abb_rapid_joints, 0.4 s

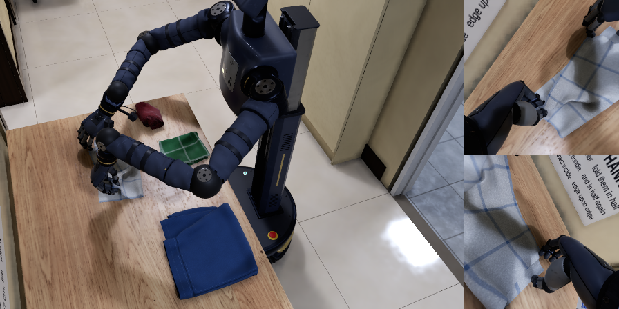R joints 59 27 -75 93 33 -65 32, 599 -52 815, 13 -17 -98, 84 54 2, 44, tips 14 19 124, 21 78 125, 4 78 125, -12 76 121, -27 78 109. L joints 70 39 -72 88 68 -86 37, 561 196 865, -43 6 -90, -89 14 44, 0, tips 14 -44 124, 23 -51 126, 3 -48 126, -12 -47 122, -28 -49 109. Torso joints 655. Base. Camera 552 1165 2046, -25 -62 -74, -95 31 6
T_ROB_R: MoveAbsJ [59.4,26.6,-74.6,93.1,33.2,-64.6,31.9], vmax, fine, tool0;
T_ROB_R: g_MoveTo 44.5;
T_ROB_R: Set_thumb [14.4,18.6,123.9];
T_ROB_R: Set_index [20.7,77.7,125.0];
T_ROB_R: Set_middle [3.8,78.5,124.8];
T_ROB_R: Set_ring [-12.1,76.4,121.4];
T_ROB_R: Set_little [-27.4,78.4,108.9];
T_ROB_L: MoveAbsJ [69.6,39.2,-71.5,87.5,67.6,-85.5,36.6], vmax, fine, tool0;
T_ROB_L: g_MoveTo 0.0;
T_ROB_L: Set_thumb [14.3,-44.2,123.7];
T_ROB_L: Set_index [22.5,-51.4,126.0];
T_ROB_L: Set_middle [3.1,-47.8,125.9];
T_ROB_L: Set_ring [-12.2,-46.9,121.9];
T_ROB_L: Set_little [-27.8,-49.2,109.2];
Set_torso [655.0];
Set_base [0.0,0.0,0.0];

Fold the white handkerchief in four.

T_ROB_R: MoveAbsJ [59.2,25.4,-74.7,93.7,28.7,-70.6,41.4], vmax, fine, tool0;
T_ROB_R: g_MoveTo 34.4;
T_ROB_R: Set_thumb [15.0,20.5,124.3];
T_ROB_R: Set_index [20.7,74.3,125.7];
T_ROB_R: Set_middle [3.8,73.6,125.5];
T_ROB_R: Set_ring [-12.1,74.4,121.4];
T_ROB_R: Set_little [-27.5,76.4,108.9];
T_ROB_L: MoveAbsJ [69.8,38.3,-71.6,87.4,67.2,-85.5,36.5], vmax, fine, tool0;
T_ROB_L: Set_thumb [19.4,-74.7,106.6];
T_ROB_L: Set_index [18.6,-30.3,115.7];
T_ROB_L: Set_middle [4.6,-37.9,120.3];
T_ROB_L: Set_ring [-12.2,-46.8,121.9];
T_ROB_L: Set_little [-27.8,-49.7,109.1];
Set_torso [652.8];
